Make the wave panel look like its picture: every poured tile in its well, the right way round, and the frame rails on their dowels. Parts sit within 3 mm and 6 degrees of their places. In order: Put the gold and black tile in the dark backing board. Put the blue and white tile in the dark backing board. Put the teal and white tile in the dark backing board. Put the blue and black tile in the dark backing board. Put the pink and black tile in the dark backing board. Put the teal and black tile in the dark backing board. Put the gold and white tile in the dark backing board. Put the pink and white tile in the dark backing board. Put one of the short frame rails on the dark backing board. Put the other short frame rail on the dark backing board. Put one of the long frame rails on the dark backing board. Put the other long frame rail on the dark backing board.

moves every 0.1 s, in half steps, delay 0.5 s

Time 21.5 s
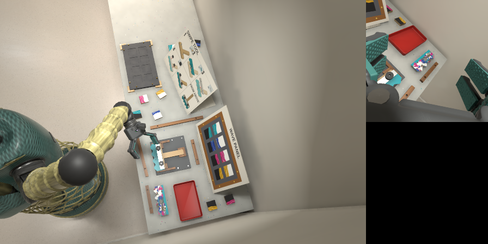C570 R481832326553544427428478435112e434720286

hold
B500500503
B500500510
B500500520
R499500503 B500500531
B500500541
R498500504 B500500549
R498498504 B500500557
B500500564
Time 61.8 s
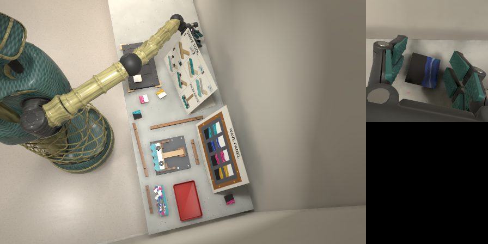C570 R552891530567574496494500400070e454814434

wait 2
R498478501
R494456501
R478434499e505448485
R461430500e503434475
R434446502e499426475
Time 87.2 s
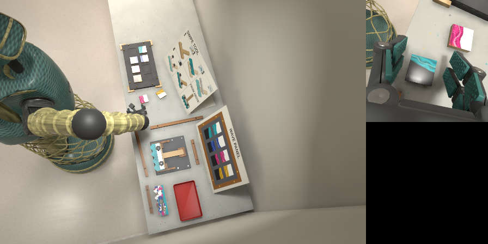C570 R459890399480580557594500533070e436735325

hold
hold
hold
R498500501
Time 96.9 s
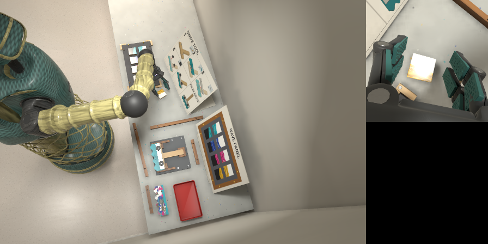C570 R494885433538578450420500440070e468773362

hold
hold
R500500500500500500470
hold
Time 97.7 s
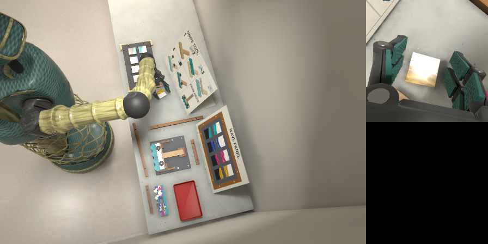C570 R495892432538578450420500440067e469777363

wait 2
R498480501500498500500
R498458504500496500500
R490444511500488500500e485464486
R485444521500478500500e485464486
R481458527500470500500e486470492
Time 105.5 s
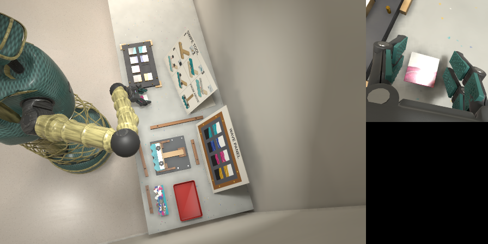C570 R470892424558579521533500406070e462772320

hold
hold
R499480503
R501462509
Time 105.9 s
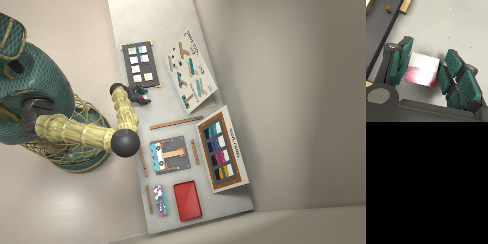C570 R470892424558579521533500406049e461772320

R498448527e482460517
R499446549498502501500e490458541
R503456571498504501500e499466568
R502472585499506498500e508476591
R500486593499506498500e512488602
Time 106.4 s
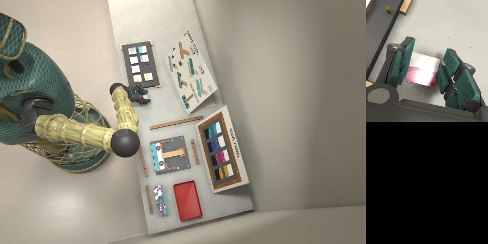C570 R470889424558579521534501406049e460769319

R502494597500506500500e513496604
R501498599502504499500e512502602
R500502598502504499500e508506600
R500506593500506500500e507512594
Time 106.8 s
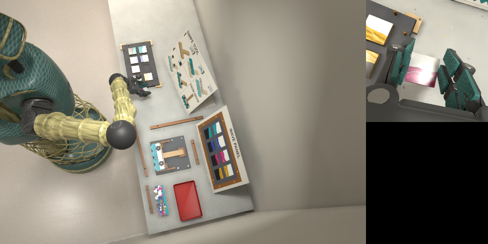C570 R470879436558579519531500405049e459761333

R500508591e504516589
R499518577502502499500e503520580
R500526563502504499500e505524567
R500528535e507524543
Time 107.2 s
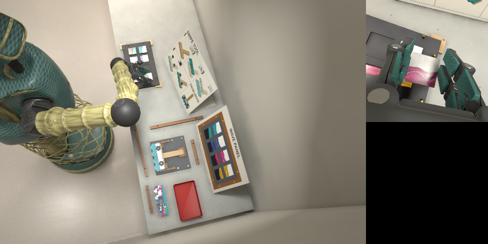C570 R470878460559579516527500404049e462761356

R500526512e507520519
R499514498
hold
R500500500
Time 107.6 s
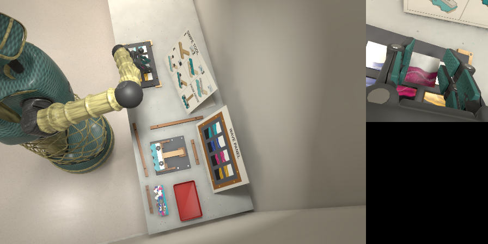C570 R471881477560579514523500403049e463766374

hold
R501500497
R500504496
R498510497
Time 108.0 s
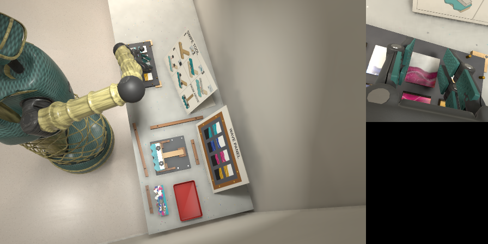C570 R471885479560579514523500403049e464768377

R499512498
R500510500
R500508500
R500506500
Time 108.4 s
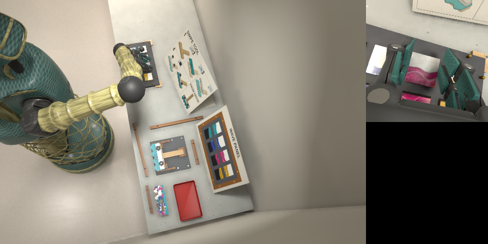C570 R471885478560579514523500403049e464768377

R500506500
R500506500
hold
hold
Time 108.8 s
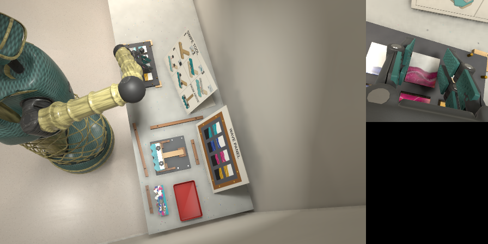C570 R471888478560579514523500403049e464770378

R500504500500498500510
R500504500500498500506
hold
hold
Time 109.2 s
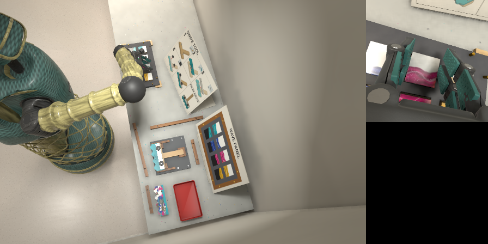C570 R471888478560579514523500403049e465770378

R498488501
R499468498e494484490
R508452486500506500469e493474472
R523446461500514500500e489468455
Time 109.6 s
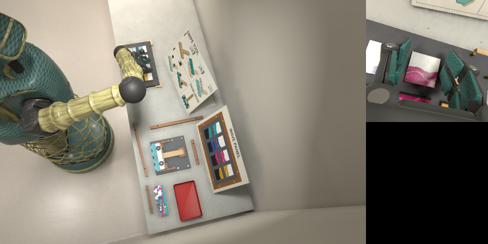C570 R471889478560579515524500403055e465770378

R538454438500520500500e489470443
R547470423500526500500e495478438
R549486415499530498500e499490440
R552494411499530498500e500496442
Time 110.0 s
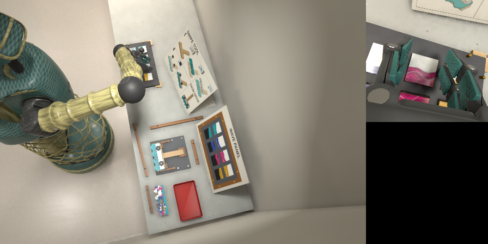C570 R472882476560579513521500402031e464767375

R554500407499532498500e501500439
R554500407499532498500e500500442
R554502407498532501500e498502443
R554500407498532501500e497502444
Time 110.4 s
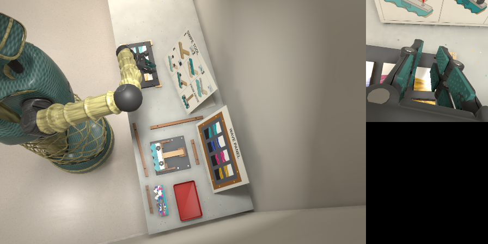C570 R481876461562578503504501400024e462762361

R552500408499532498500e497504444
R554498407499532498500e496506446
R553500410499532498500e495508449
R553500410497532499500e495508449
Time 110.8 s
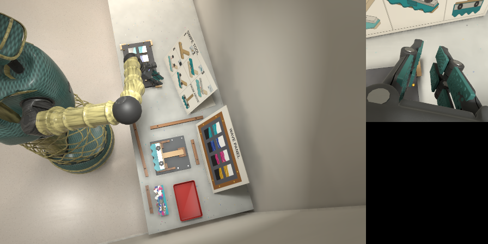C570 R494876438560579487478500402024e462762348

R551500409497532499500e495510452
R552498408499532498500e495510452
R553500410499530498500e494510455
R553500410499530498500e494510459
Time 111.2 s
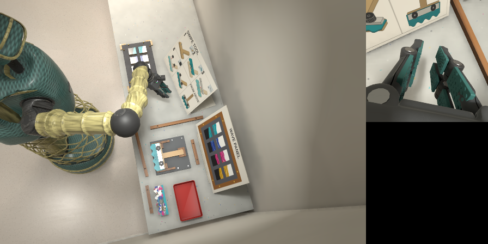C570 R505876417556578473456500410024e461764335

R553500410497532499500e495514461
R552498411497532499500e495514464
R551500409499532498500e495516464
R552498411499530498500e497516467
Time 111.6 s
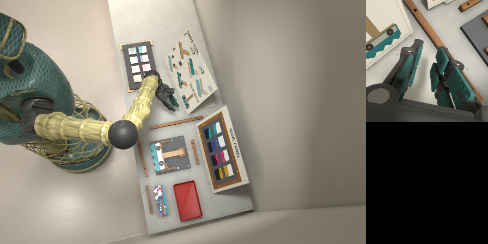C570 R517876397548578460436500423024e459766324

R553500410497530499500e499516470
R553500410497530499500e499518475
R550502412499530498500e500518481
R549504415499530498500e501520483
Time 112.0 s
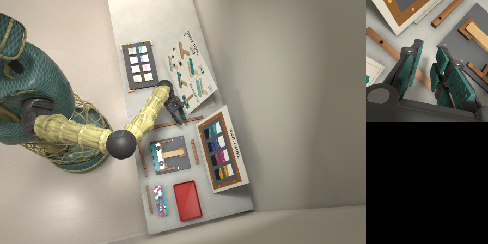C570 R526876379539577450421500438024e458769315

R544510422499528498500e506526487
R539522433497524499500e509528492
R530530449498516501500
R517528474500508500500
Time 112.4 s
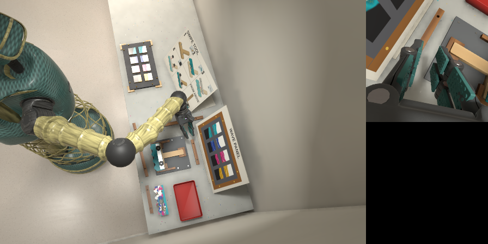C570 R539876356525577441408500461024e457773309

R505520492499504498500
hold
hold
R500498500
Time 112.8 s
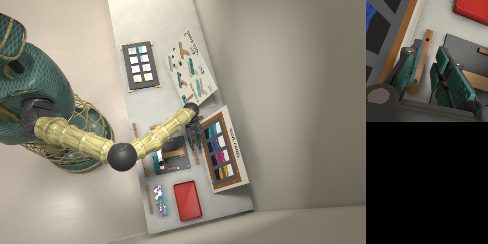C570 R547882343515577438403499476024e459779307

hold
hold
R500514493
R501530486500498500500
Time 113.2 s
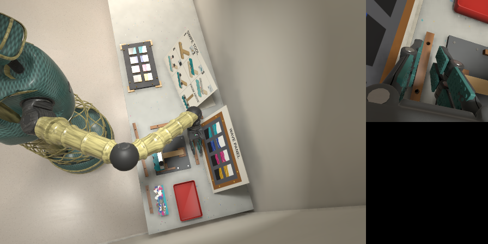C570 R547883342515576437403500477024e460780308

R502536487e505522492
R500530496
R498518501
R499506503
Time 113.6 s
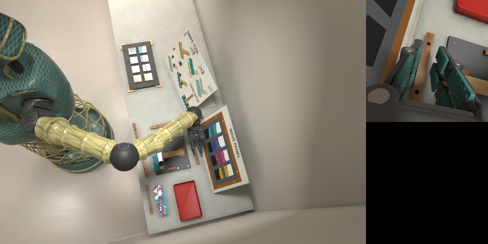C570 R547884342515576437403500477024e460781307

hold
hold
R500500500500500500485
hold
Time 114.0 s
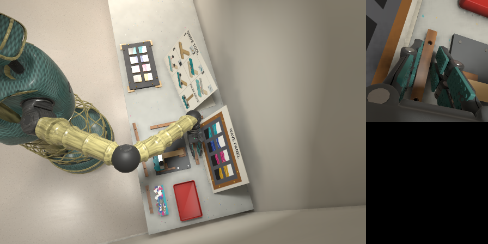C570 R547891340515577437403500476024e461784307

hold
hold
hold
hold
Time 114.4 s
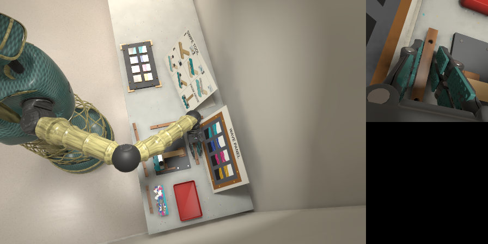C570 R547891340515577437403500476017e462784307

hold
hold
R497498499
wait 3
R499476503
R495454508500498500500e488478491
R482438525500492500500e480466486
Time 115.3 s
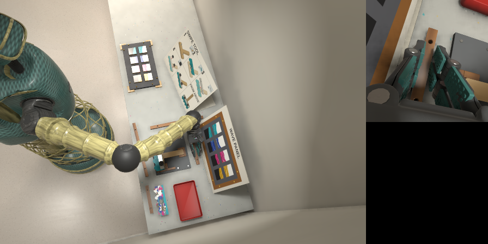C570 R547891340515577437403500476017e461784307

R468436540500484500500e477458488
R456446559500474500500e477456493
R444466573500468500500e482464497
R437484582500466500500e487470505
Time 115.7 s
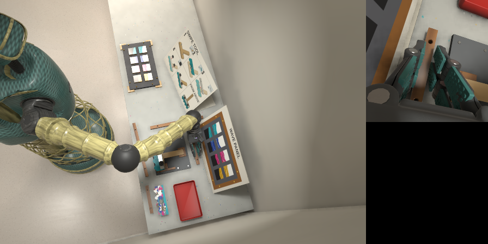C570 R547887340516577438403500475017e460782306

R436494585500466500500e493476511
R436498587500464500500e497480514
R435500586501464502500e498482515
R435500586501464502500e499482522
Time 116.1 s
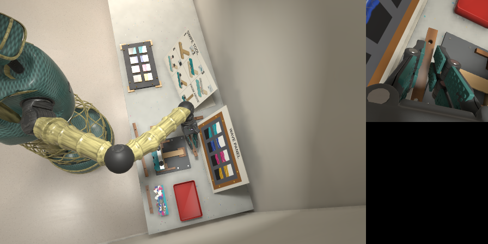C570 R536875355529576442411501455017e455773304

R436500587501464502500e501482525
R436500587501462502500e502484527
R436500587500462500500e504486530
R435498586500464500500e505486532
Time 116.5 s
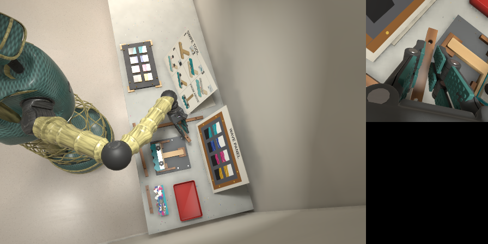C570 R522875374544576452426500433017e454768307

R435500586501464502500e505486536
R436500587501462502500e506488538
R436500587501462502500e507490543
R436502587500462500500e508490544
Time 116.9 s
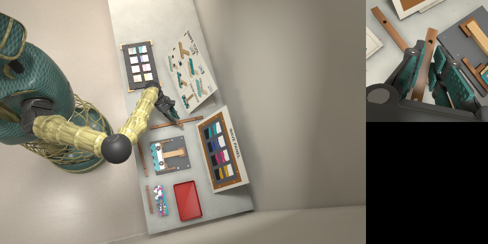C570 R510875391554576464445500417017e455764314

R434502588500462500500e508492549
R434500588501464502500e508492549
R435500586503464501500e506492550
R438502584503464501500e506496550
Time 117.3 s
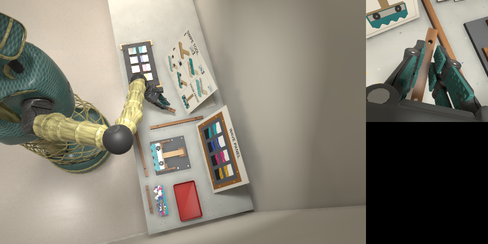C570 R496875410562576480470500405017e456761323

R440506580501464502500e508502549
R448514573500468500500e512508551
R455524562500474500500e515514549
R471530538501484502500
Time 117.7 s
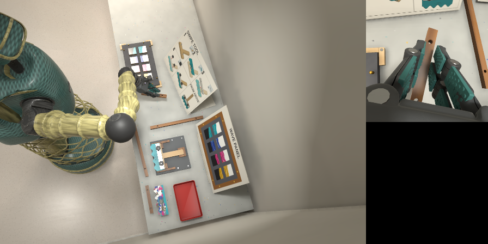C570 R480875431565576500501500400017e458759334

R490528515
R499518503
hold
hold
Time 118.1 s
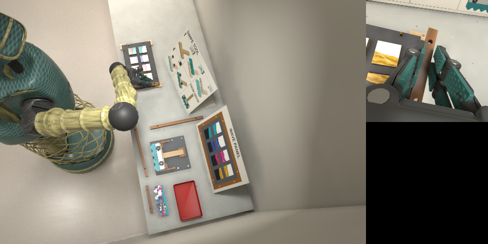C570 R469879446563576513522499402017e461760346

hold
R500500500
hold
R502502499
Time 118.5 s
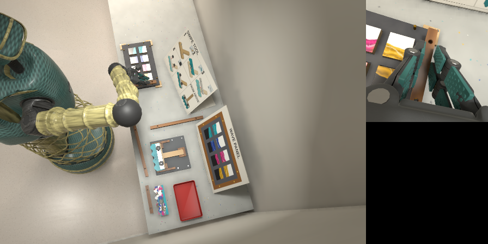C570 R469882447562577515523500403017e462763348

hold
hold
hold
R497502499
R497506499500498500500
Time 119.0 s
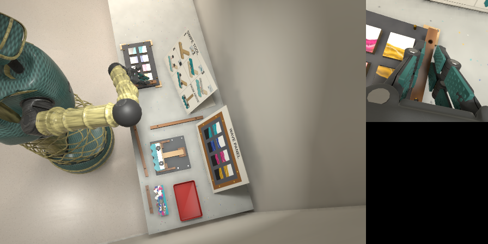C570 R469882447562577515523500403017e462763348

R498510501
R500510500
R500510500
R500510500
R500512500
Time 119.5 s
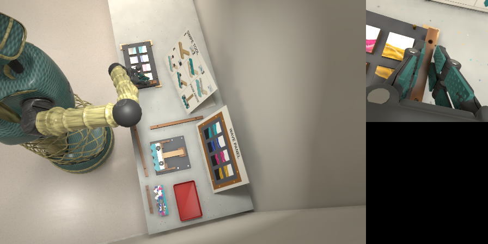C570 R469883446562577515524500403017e463763348

R500512500
R498510501e507514500
R498508501
R500506500
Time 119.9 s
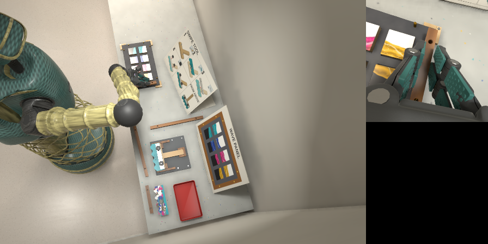C570 R469885446562577515524500403017e463765349

hold
hold
R500502500500500500510
R500502500500500500506
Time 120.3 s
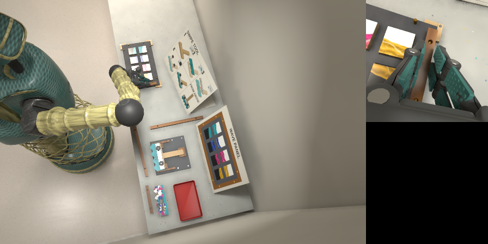C570 R469888446562577515524500403017e465767350

hold
hold
hold
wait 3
R498494501
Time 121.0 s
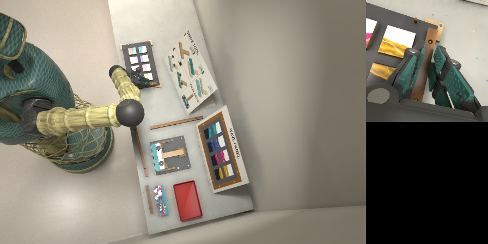C570 R469888446562577515524500403018e465767350

R500488500
R500476500
R500464500
R498458501e484472484
R498462501e485478483
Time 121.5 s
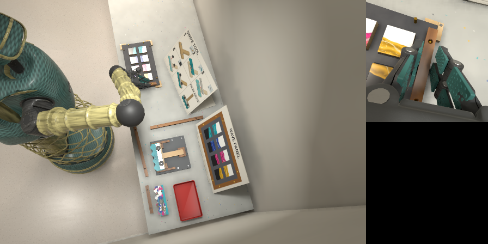C570 R469888446562577515524500403023e465767350

R500474500
hold
hold
hold
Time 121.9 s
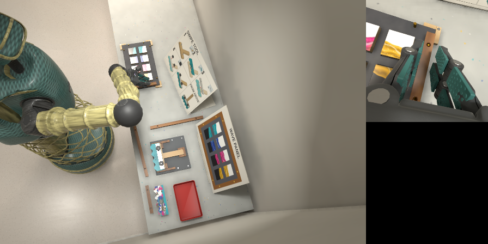C570 R469882446562577515524500403023e462762347

Re493484511
Re476458530
Re463440543
Re457436549
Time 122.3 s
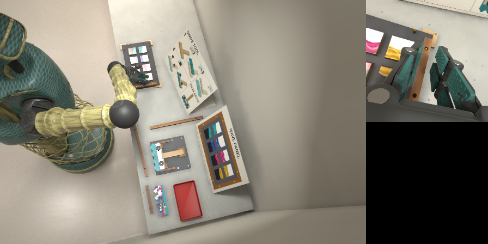C570 R469878446562577515524500403023e460760346

Re452438552
Re451440555
Re448444557
Re446446558
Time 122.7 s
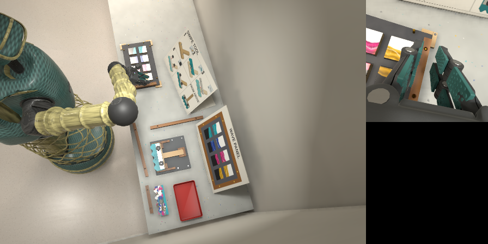C570 R469878446563576515524500403023e456752351

Re444452559
Re443454560
Re444460559
Re462474541
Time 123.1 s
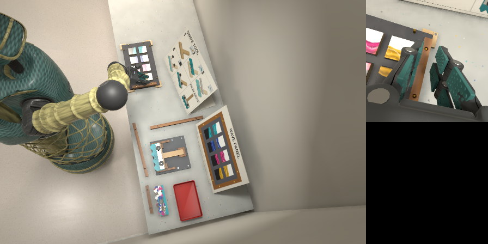C570 R469878446563576516524500403023e446739363

hold
R501500497
hold
hold
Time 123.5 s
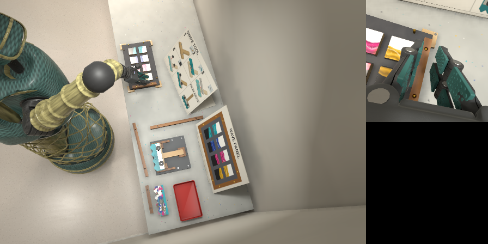C570 R469878446563576516524500403023e434730376

hold
R501496483500508500500
R504492463500516500500
R506490440500524500500
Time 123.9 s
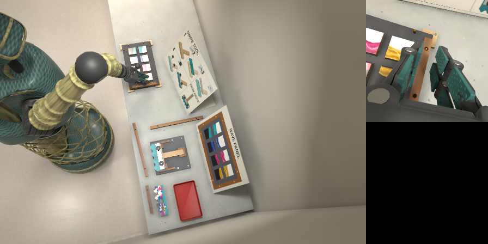C570 R469878446563577515524500403023e432728378

R508494423500532500500
R508498416500536500500e495492475
R508500412498538501500e496494474
R508500409498538501500e497494472
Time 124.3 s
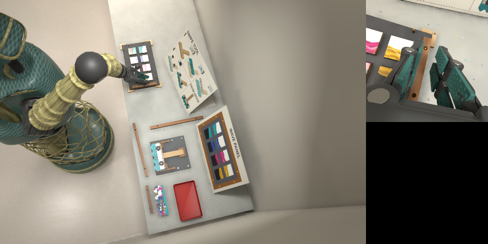C570 R469877444563577513520500402023e431727377

R507500407498538501500e496494470
R507500403498540501500e497494467
R509498402499540498500e497496464
R511500401499538498500e498496462
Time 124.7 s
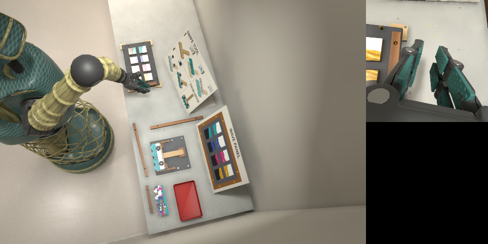C570 R471876425564577496493500400023e430725371

R508500397498538501500e498498457
R508500393498540501500e499498452
R510500392498540501500e499498447
R510500392498538501500e495500445
